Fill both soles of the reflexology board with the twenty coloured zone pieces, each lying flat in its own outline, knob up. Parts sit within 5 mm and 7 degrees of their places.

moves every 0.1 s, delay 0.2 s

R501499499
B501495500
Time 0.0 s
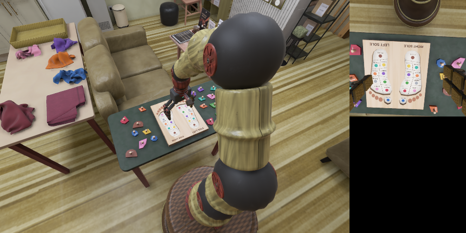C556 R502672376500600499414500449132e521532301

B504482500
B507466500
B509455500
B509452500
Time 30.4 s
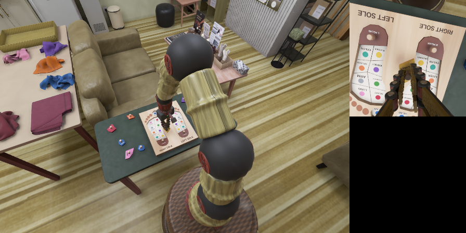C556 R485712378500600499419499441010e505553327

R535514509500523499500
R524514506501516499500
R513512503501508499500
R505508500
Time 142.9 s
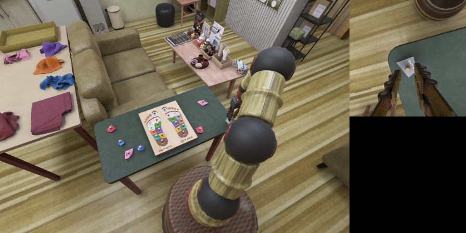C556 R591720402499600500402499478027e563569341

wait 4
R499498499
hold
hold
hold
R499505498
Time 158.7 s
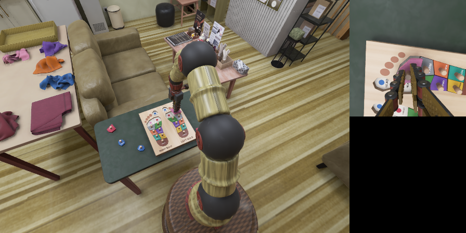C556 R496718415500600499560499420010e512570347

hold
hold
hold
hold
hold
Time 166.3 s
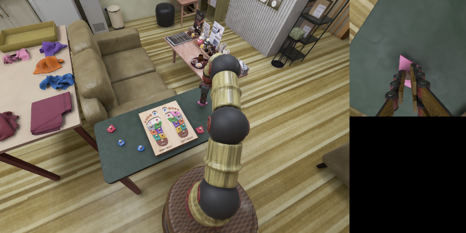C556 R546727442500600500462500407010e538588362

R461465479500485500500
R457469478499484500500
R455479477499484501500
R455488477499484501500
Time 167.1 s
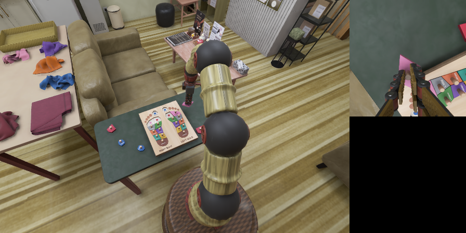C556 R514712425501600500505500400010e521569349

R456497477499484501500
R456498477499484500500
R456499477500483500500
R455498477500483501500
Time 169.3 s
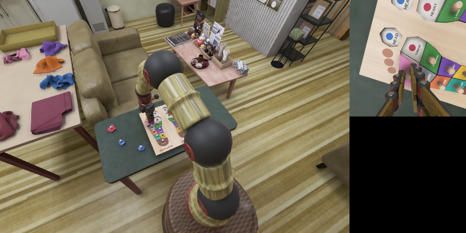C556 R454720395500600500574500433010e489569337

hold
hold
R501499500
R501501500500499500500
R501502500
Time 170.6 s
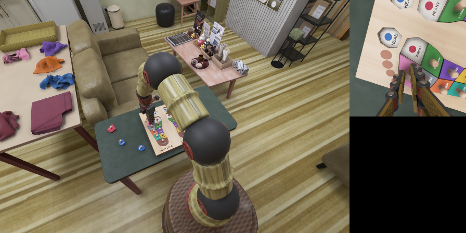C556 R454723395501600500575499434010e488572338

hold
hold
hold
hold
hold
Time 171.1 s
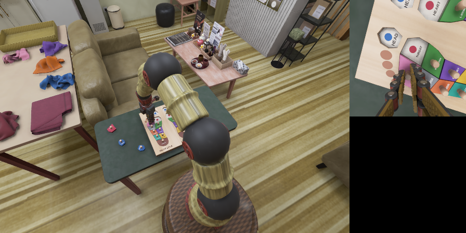C556 R454724395501600500575499434012e488572338

hold
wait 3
R502492499
R501486499
R500480500500501501500
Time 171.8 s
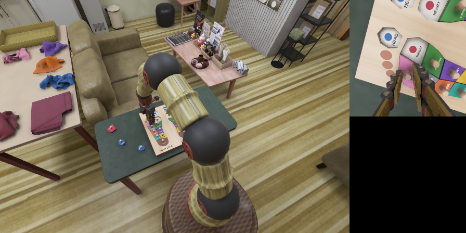C556 R454724395501600500575499434021e488572338

R497479498500504501507
R487484497500511500500
R475491496500519500500
R462497494500529500500
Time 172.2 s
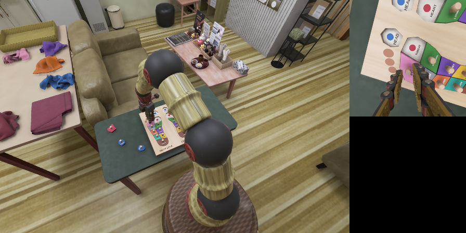C556 R453716395500600500572500430021e488567335

R453498492500536500500
R448498491500540500500
R448498491500541501500
R448498491500542501500
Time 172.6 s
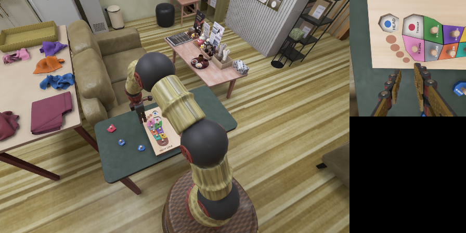C556 R436715392501600500536500407028e479571333

R448498491500542501500
R448498492500541501500
R448499492500541501500
R450500492500540501500
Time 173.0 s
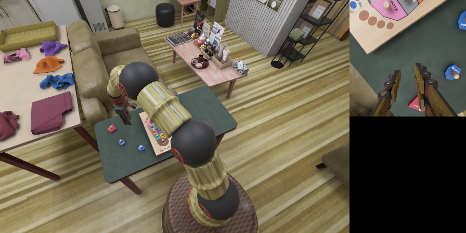C556 R417715389501600500484500401028e470575331

R453503492500537501500
R464505493500530501500
R476507495500521501500
R488506498500511501500
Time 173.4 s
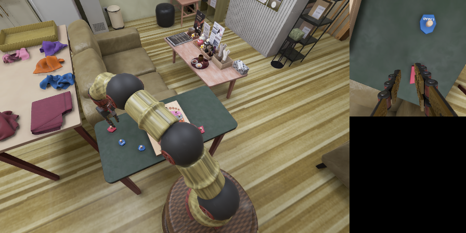C556 R393717385501600500429501429028e458587329

R497504499500504501500
R501501500
hold
hold
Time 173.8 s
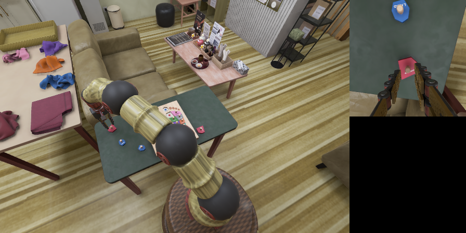C556 R389720384501600500420501440028e456590329

hold
R501505499
R502512500
R502516499
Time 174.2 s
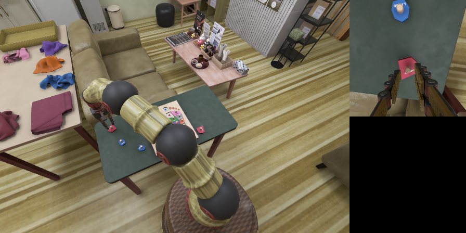C556 R388720384501600500420500440028e455590329

R501515500500500500493
R501512499
R502508499
R501501500501500501500
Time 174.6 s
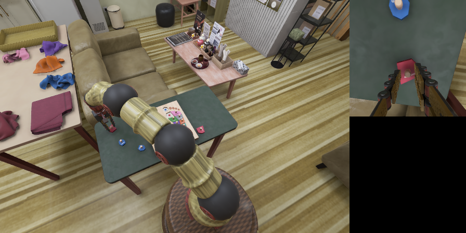C556 R389728384501600499420501440028e454595330

hold
hold
R502498499500500500486
hold
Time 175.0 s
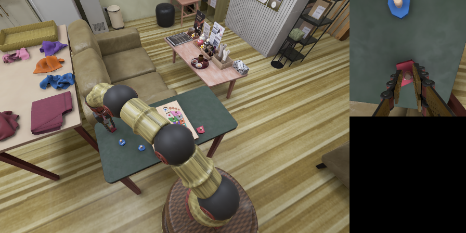C556 R388729384501600500420501440021e454595330

R501499500
hold
hold
hold
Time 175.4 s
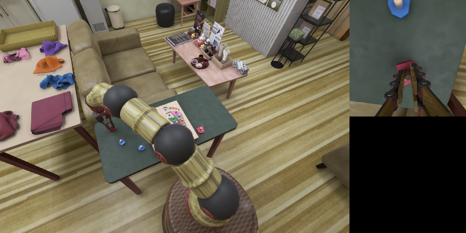C556 R388729384501600500420501440011e454596330

hold
hold
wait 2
R507492500500496500500
R513484501500490500500
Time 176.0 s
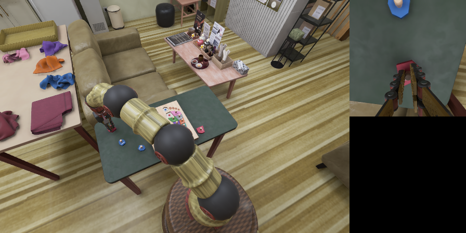C556 R388729385501600500420501440010e454596330

R523474504500480501500
R532468506500470500500
R540467508500464500500
R542470508500461499500
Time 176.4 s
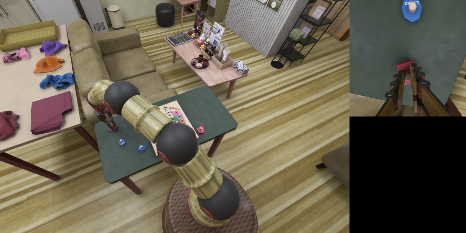C556 R395722386500600500434500425010e460586330

R543479508500459499500
R543488508500458499500
R544495509500458499500
R544497509500459499500
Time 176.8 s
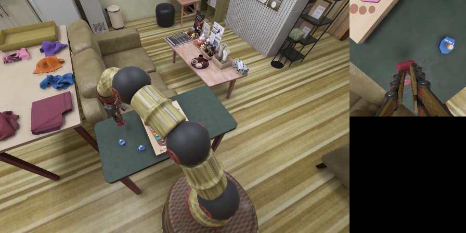C556 R411712389499600501485500401010e470574331

R544498508500459499500
R544498508500458500500
R544498508500458500500
R544499508500458499500
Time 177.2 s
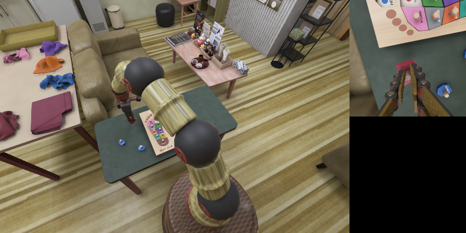C556 R429711393499600500543500410010e479570333

R544498509501459499500
R544498509501459499500
R543499508500459499500
R541500508500460499500
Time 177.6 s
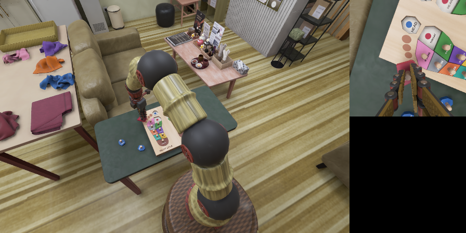C556 R447711397499600500586500450010e488566335

R535505506500466500500
R527509505500474500500
R517513503500484499500
R508514501500493499500
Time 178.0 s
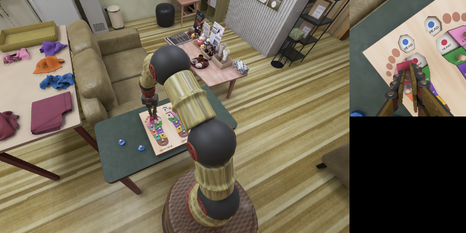C556 R462713400499600499600501500010e495566338

R503512499
R501507499
R500502500
hold
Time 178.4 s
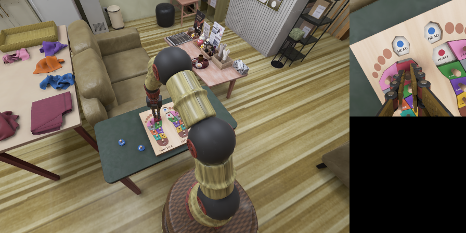C556 R465719401501600499599500510010e495569340

hold
hold
R501499499
R500501499
R500502500
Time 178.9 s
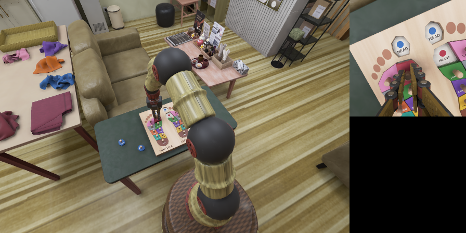C556 R465720401500600499600500510010e495570340

R501503500
R501504500
R501504499
R501503499
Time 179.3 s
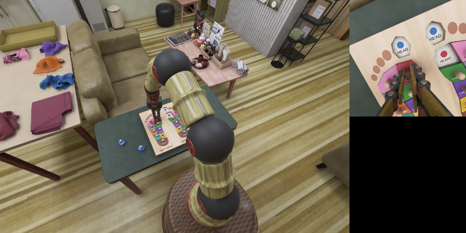C556 R465721401500600499600500510010e494571341

R501497499
hold
hold
hold
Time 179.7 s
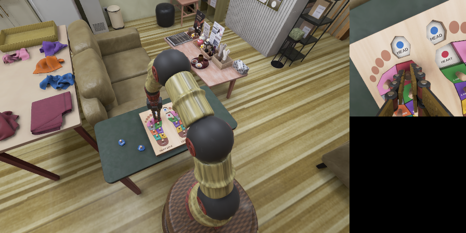C556 R465722401500600499600500510010e494571341

hold
hold
R501495500
R501492499
R501493499
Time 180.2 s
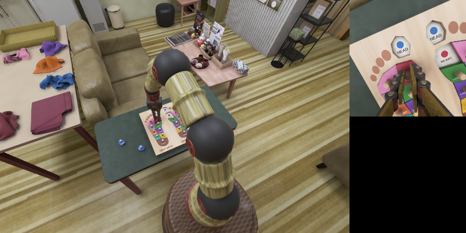C556 R465722401500600499600500510010e494571341

R501497499500499500500
hold
hold
R501498500501500500500
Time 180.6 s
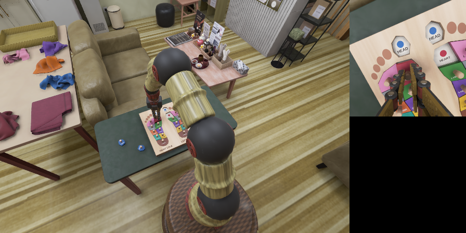C556 R465720401500600499599500511010e494570341

R501497500503501500500
R501497499505502499500
R501497499506501497500
R501498499506500497500
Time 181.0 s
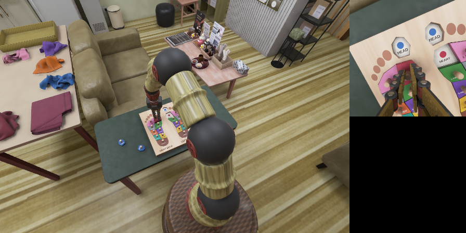C556 R465720401501600502600499510010e494570340

R500500500
R501501500
R500500499
R500499497
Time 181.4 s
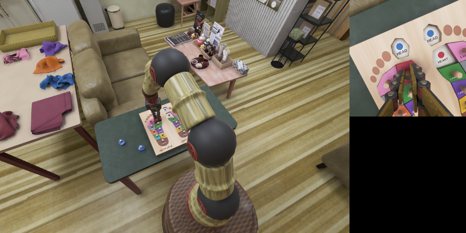C556 R465720402504600508599496509010e493569338

R499498496
R499498496
R500500498498500501500
R502501500495500502500
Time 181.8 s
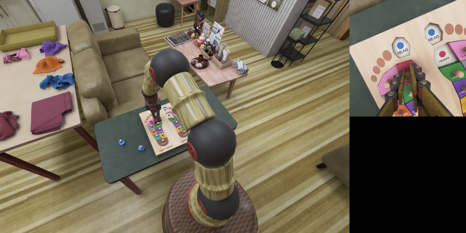C556 R464721400504600508599496509010e493568337

R502501502493498503500
R502501502494496503500
hold
R501499499499501501500
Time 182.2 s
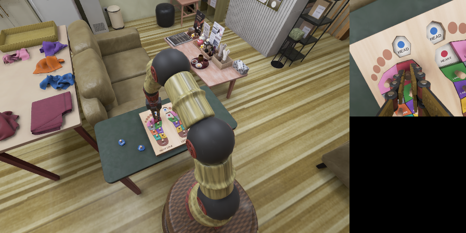C556 R464722401500600500599499512010e494571340

R501498499500505500500
R501499500500508500500
hold
R500499500500501500500
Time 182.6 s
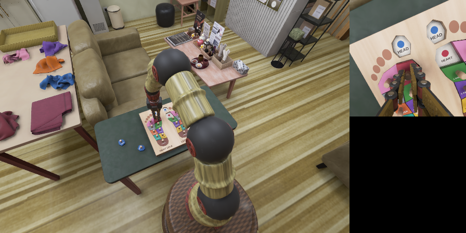C556 R464722401500600499600500507010e494571341

R500499500500498500500
R501500500501496500500
R501501500
R501501500
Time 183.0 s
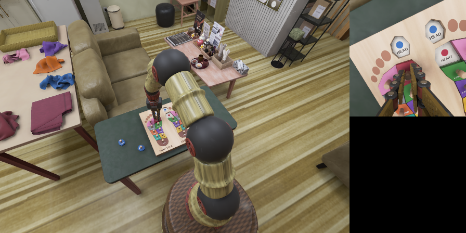C556 R464722401500600499600500508010e494571341

R501501500
R501501500
R500501500
R500500500500500500510
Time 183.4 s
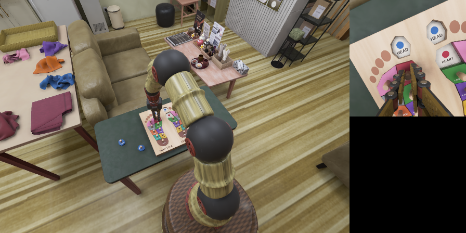C556 R465723401500600500600500509010e494572342

hold
hold
hold
hold
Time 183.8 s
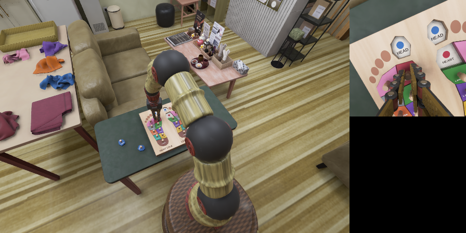C556 R464724401501600499600500509010e493573342

R501499499
hold
hold
hold
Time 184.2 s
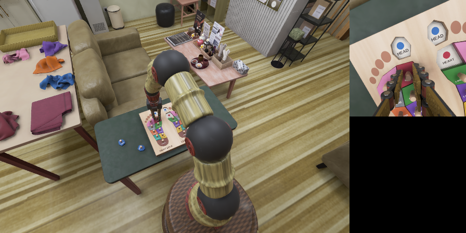C556 R464724401500600500600500509020e494572342

hold
R501492499
R501485499
R502479500
R506479498500502500507
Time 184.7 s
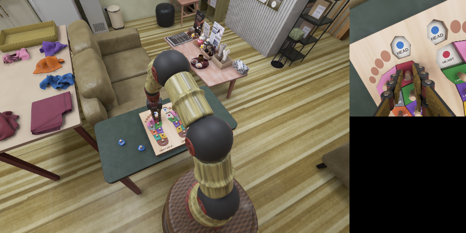C556 R465722401500600500600500509020e494571341

R515484496500506500500
R525491494500510500500
R538497491500515500500
R547498488500518500500
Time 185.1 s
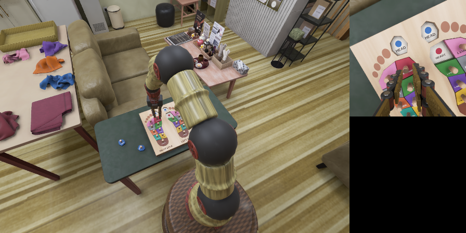C556 R469716400500600500600500504022e498565338

R552499486500520500500
R552498487500520500500
R552499487500521500500
R551499487500521500500
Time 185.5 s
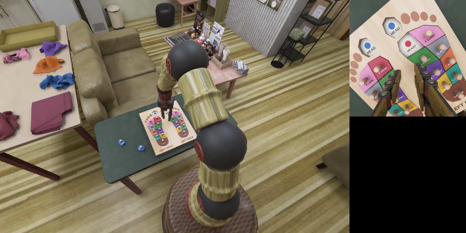C556 R487715396500600500597500477028e509561336

R551499487499521499500
R551499486499520499500
R552498486500520499500
R551498486500520499500
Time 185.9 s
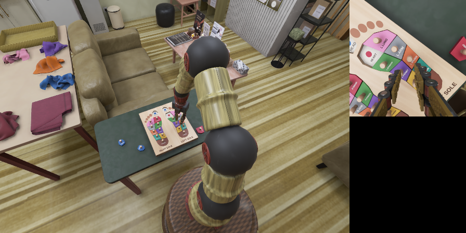C556 R508715391499600500586501449027e520558334

R550500487500520499500
R546504488500519499500
R536506491500515499500
R525507493500510499500
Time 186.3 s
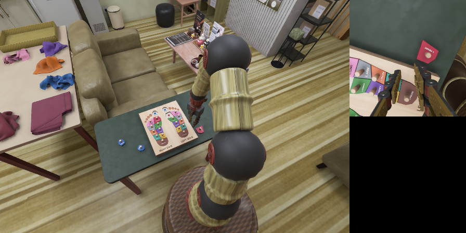C556 R527716387499600500571501429028e529556333

R513507496500505499500
R504505498500502499500
hold
R500499499500500499500
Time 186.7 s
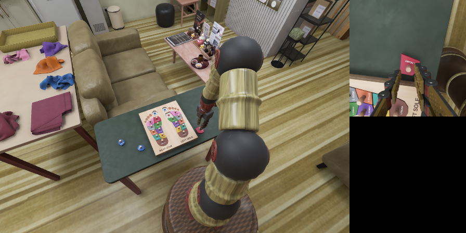C556 R538719384499600500558501418027e535558334

hold
hold
hold
hold
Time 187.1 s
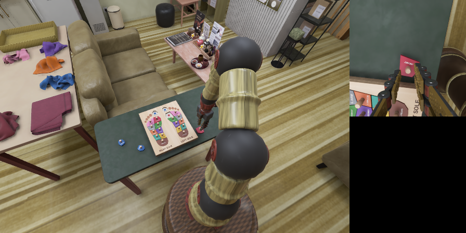C556 R539720384500600500558500418027e535558334

R498499498
hold
R498498498
hold
hold
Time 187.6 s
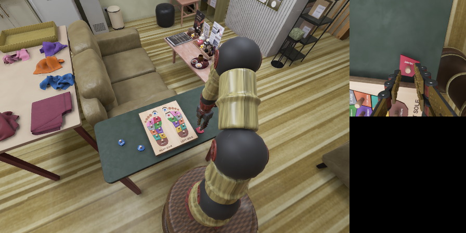C556 R538720384500600500558500418027e534558334

hold
R500505499
R500512498
R500517498
R500516499500500500493
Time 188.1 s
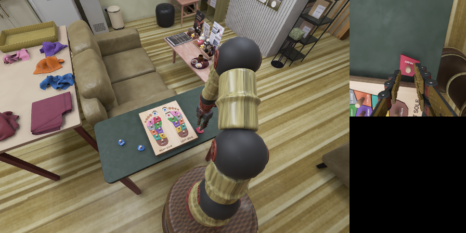C556 R538721384500600500558500418027e535560336

R500512499
R500507498
R500502499
hold
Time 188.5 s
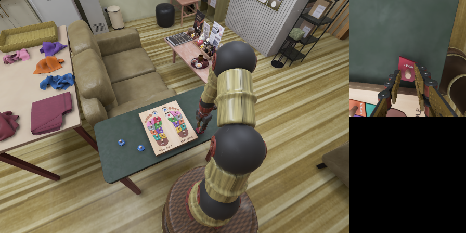C556 R538728384500600499558500418026e535564339

hold
R499498499500500500486
R499499499
hold
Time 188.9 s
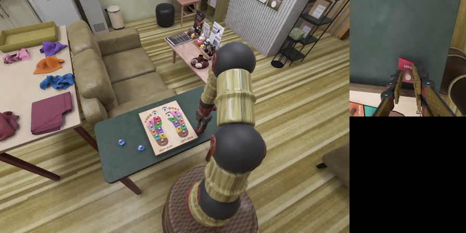C556 R538729384500600500558500418020e535564339

hold
hold
hold
hold
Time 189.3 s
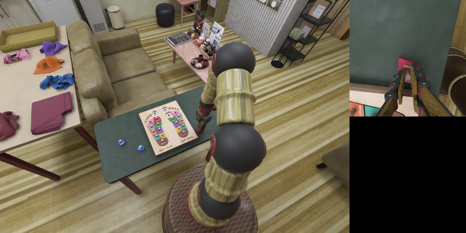C556 R538729384500600500558500418011e535565339

hold
hold
hold
R499493499500501500500
R496485500500503500500
